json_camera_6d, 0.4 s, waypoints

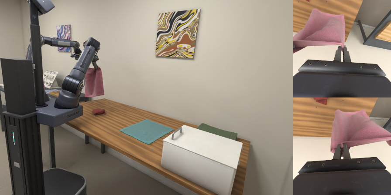R -515 -306 1610, 13 80 59, -89 -17 42, 7. L -666 -336 1681, 13 80 59, -89 -17 42, 6. Base. Camera 550, 8 -97 -23
{"right": {"position": [-0.515, -0.306, 1.610], "rotation": [-0.436, 0.576, -0.692, -0.891, -0.168, 0.421], "gripper": 0.007}, "left": {"position": [-0.666, -0.336, 1.681], "rotation": [-0.437, 0.578, -0.690, -0.890, -0.167, 0.424], "gripper": 0.006}, "base": [0.000, 0.000, 0.000]}

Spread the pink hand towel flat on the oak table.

{"right": {"position": [-0.514, -0.305, 1.611], "rotation": [-0.436, 0.576, -0.691, -0.890, -0.166, 0.424], "gripper": 0.005}, "left": {"position": [-0.667, -0.335, 1.683], "rotation": [-0.438, 0.578, -0.688, -0.889, -0.169, 0.425], "gripper": 0.005}, "base": [0.000, 0.000, 0.000]}
